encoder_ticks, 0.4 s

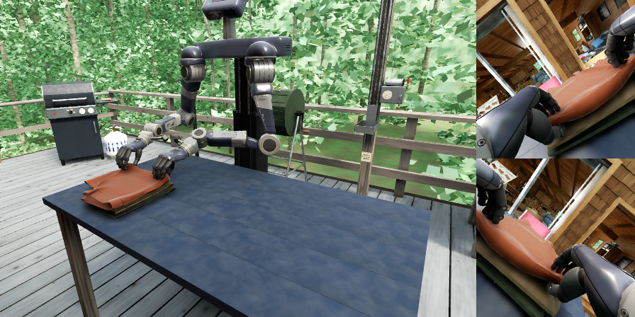R joints 99 29 -116 99 24 -18 2, 512 -185 861, 49 15 -86, 82 26 51, 26, tips 14 26 124, 21 67 125, 4 67 126, -13 67 122, -27 69 109. L joints 54 11 -106 95 -50 -55 76, 483 5 858, 51 -6 -86, -86 -2 -51, 26, tips 15 -26 124, 21 -67 126, 4 -67 125, -12 -68 121, -27 -70 109. Torso joints 625. Base. Camera 1082 937 1302, -71 -62 -33, -65 76 -2
3177,2377,728,3173,2316,1843,2072,26,14,26,124,21,67,125,4,67,126,-13,67,122,-27,69,109,2658,2177,838,3123,1474,1422,2909,26,15,-26,124,21,-67,126,4,-67,125,-12,-68,121,-27,-70,109,625,0,0,2048

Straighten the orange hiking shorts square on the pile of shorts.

3190,2377,716,3179,2312,1843,2073,31,15,23,124,21,70,125,4,69,125,-13,70,122,-27,73,109,2665,2184,821,3129,1476,1413,2915,32,15,-24,124,21,-70,125,4,-70,125,-12,-70,121,-27,-72,109,625,0,0,2048
